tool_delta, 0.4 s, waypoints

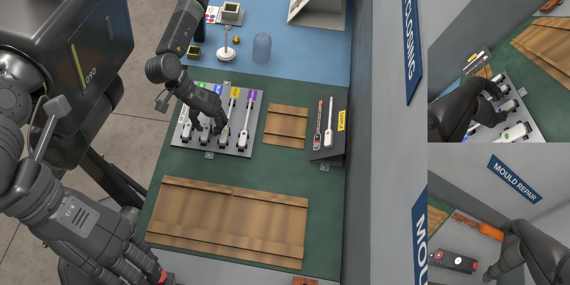R -134 608 273, 0 100 0, 93 0 -35, 96, tips 15 -12 123, 21 106 124, 4 106 125, -13 107 122, -28 104 102. L -20 1060 846, 4 100 -1, -98 4 19, 29, tips 15 -25 125, 24 -69 126, 7 -69 125, -10 -41 65, -22 -40 59. Base. Camera 1102, 0 80 60, 100 0 0

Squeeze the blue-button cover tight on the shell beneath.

R500500500500500500500 L501506512500500500490t500494500i500506500m500506500r500501501l500501501 B500500500
